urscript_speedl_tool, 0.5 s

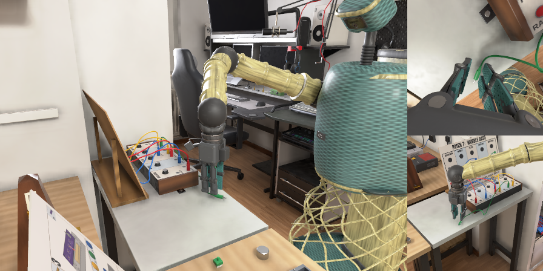R 24 425 800, 0 100 0, 46 0 89, 26. Base. Camera 471, 0 31 95, 100 1 0

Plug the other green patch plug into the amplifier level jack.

speedl(in_tool([0.000, 0.016, 0.028, 0.00, 0.00, 0.06]), a=5)
rq_move(208)
set_base([0.000, 0.000, 0.000])
